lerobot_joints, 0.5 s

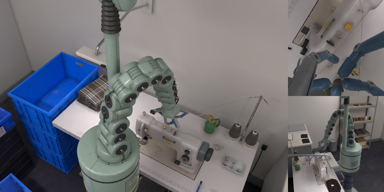R joints -65 4 6 36 -43 3 30, 163 365 1126, 5 31 -95, 28 91 31, 9, tips 0 0 192, 15 -5 133, 9 13 133, -9 13 133, -15 -5 133. Torso joints 334. Camera 486 -572 2318, -33 61 -71, 86 50 3
{"j1.pos": -65.4, "j2.pos": 4.2, "j3.pos": 6.1, "j4.pos": 36.0, "j5.pos": -43.3, "j6.pos": 2.7, "j7.pos": 29.8, "grip.pos": 5, "thumb_x.pos": 0.0, "thumb_y.pos": -0.1, "thumb_z.pos": 191.6, "index_x.pos": 14.7, "index_y.pos": -4.8, "index_z.pos": 133.0, "middle_x.pos": 9.3, "middle_y.pos": 12.8, "middle_z.pos": 133.2, "ring_x.pos": -9.3, "ring_y.pos": 12.8, "ring_z.pos": 133.2, "little_x.pos": -14.7, "little_y.pos": -4.8, "little_z.pos": 133.0, "t1.pos": 334.1}

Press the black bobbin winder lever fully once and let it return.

{"j1.pos": -65.5, "j2.pos": 4.2, "j3.pos": 6.7, "j4.pos": 35.8, "j5.pos": -43.5, "j6.pos": 3.2, "j7.pos": 29.5, "grip.pos": 6, "thumb_x.pos": 0.0, "thumb_y.pos": -5.1, "thumb_z.pos": 193.6, "index_x.pos": 15.7, "index_y.pos": -4.8, "index_z.pos": 139.0, "middle_x.pos": 10.3, "middle_y.pos": 13.8, "middle_z.pos": 139.2, "ring_x.pos": -10.3, "ring_y.pos": 13.8, "ring_z.pos": 139.2, "little_x.pos": -15.7, "little_y.pos": -4.8, "little_z.pos": 139.0, "t1.pos": 334.0}
